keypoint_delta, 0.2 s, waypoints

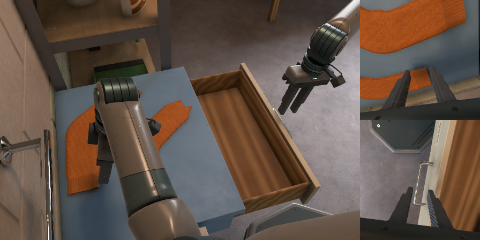R 344 759 642, -14 99 -4, -95 -14 -28, 34. L -186 681 381, -26 96 -5, 10 -3 -99, 45. Base. Camera 1604, 0 79 62, 100 0 0

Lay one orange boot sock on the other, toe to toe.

R480459499503500506495500500 L446503516487493493469489490 B500500500
